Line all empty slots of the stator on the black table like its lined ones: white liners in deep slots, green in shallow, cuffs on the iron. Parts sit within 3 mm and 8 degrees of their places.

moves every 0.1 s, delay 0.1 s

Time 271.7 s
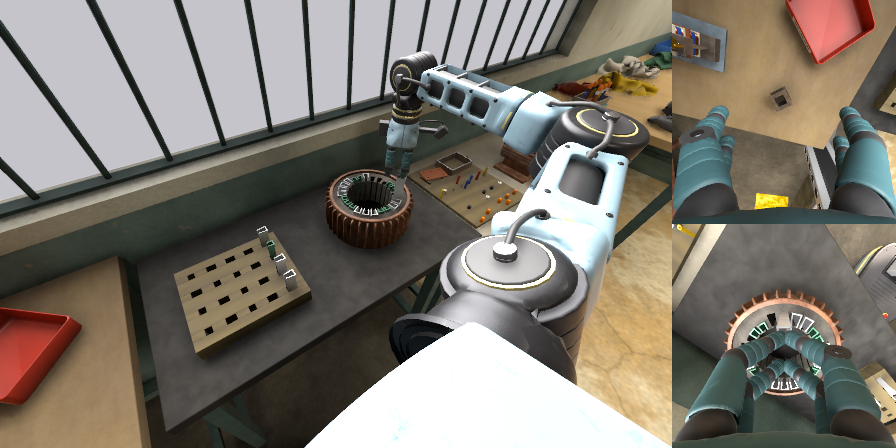C546 R537603391501600500479500402000t518496630i519507630m481506631r481495631e580551329 L365578249500600500566500575112t519566631i519434631m481434631r481566631e393534179 E451546

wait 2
R500504499
R500507499
R501510500
R501512500
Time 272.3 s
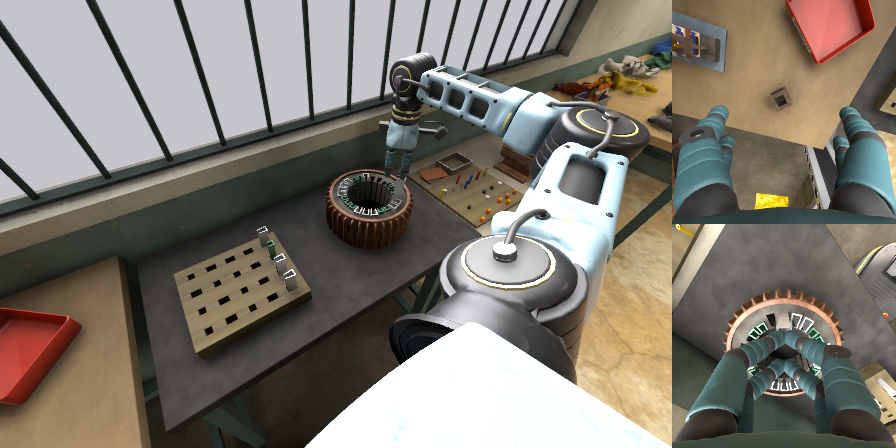C546 R536604391501600500479500402000t518496631i519507631m481506631r481495631e580551329 L365578249500600500566500575112t519566631i519434631m481434631r481566631e393534179 E451546

R501513500
R500513499
R500510499
hold
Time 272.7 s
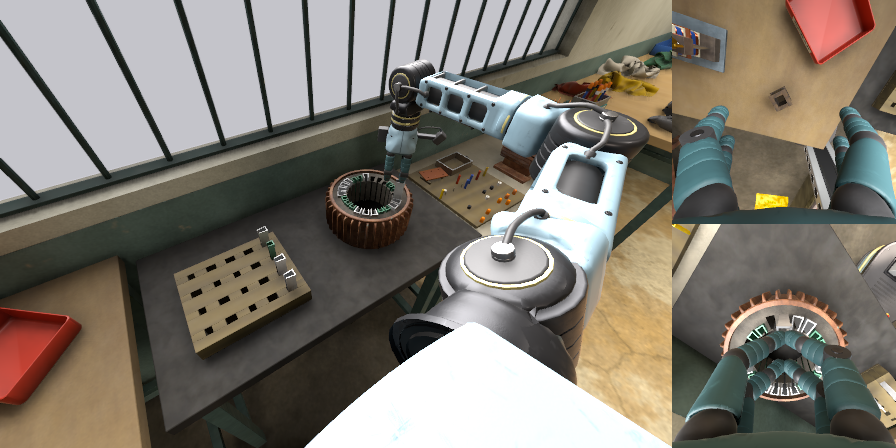C546 R537607391500600500479500402000t518496631i519507631m481506631r481495631e580551329 L365578249500600500566500575112t519566631i519434631m481434631r481566631e393534179 E451546

hold
hold
hold
R501505500
R501509500
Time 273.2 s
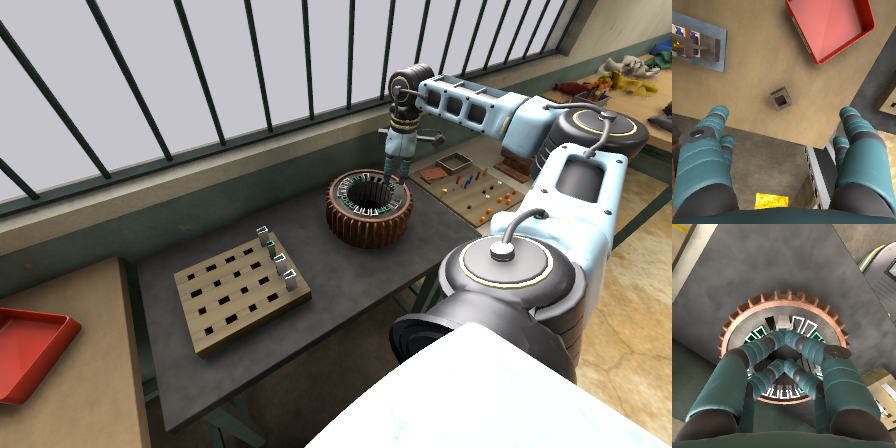C546 R537608391501600500479500402000t518496631i519507631m481506631r481495631e580551329 L365578249500600500566500575112t519566631i519434631m481434631r481566631e393534179 E451546

R500516499
R500522499
R500526499
R501527499
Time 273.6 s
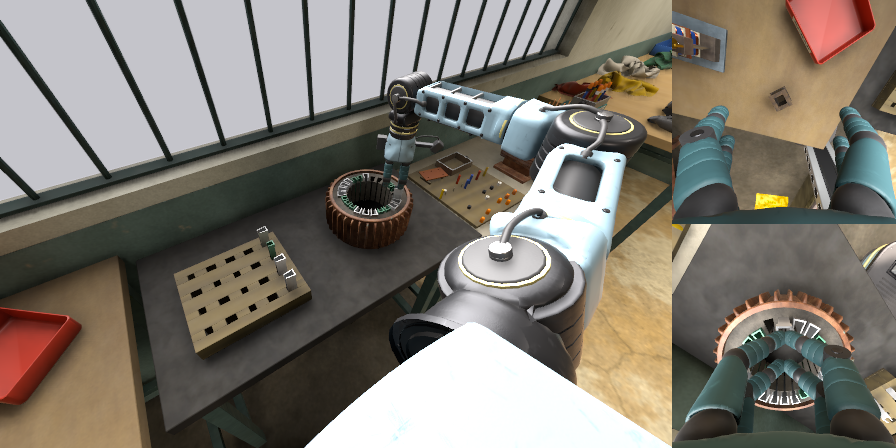C546 R537613391501600500479500402000t518496631i519507631m481506631r481495631e580552329 L365578249500600500566500575112t519566631i519434631m481434631r481566631e393534179 E451546

R500523500
R500518499
hold
hold
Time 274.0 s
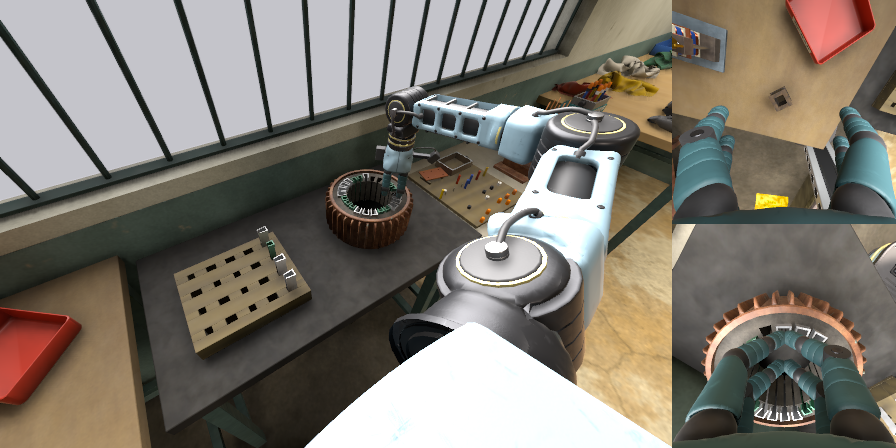C546 R537619391501600500479500402000t518496631i519506630m481506631r481495631e580552330 L365578249500600500566500575112t519566631i519434631m481434631r481566631e393534179 E451546

R500505500
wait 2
R500492500i500486494m500485493r500515493
R499481499500499501500t500504497i500492496m500492495r500508495
R493474493501496501500t500493499i500504499m500504499r500495499
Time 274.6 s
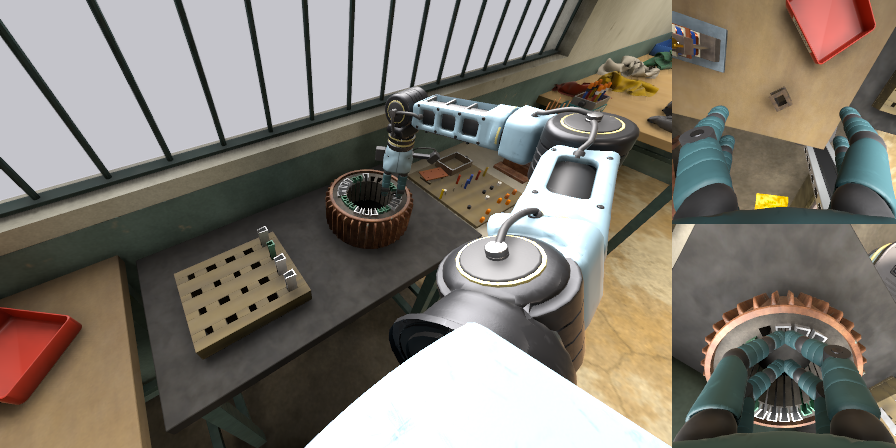C546 R537618391501600500479500402000t518496631i519507631m481506631r481495631e580552329 L365578249500600500566500575112t519566631i519434631m481434631r481566631e393533179 E451546

R486475484501493501500t500485500i500512500m500513500r500487500
R474484472500488500500i500513501m500513501r500487501
R462492462500484500500t500491501r500490501
R450497452500481500500
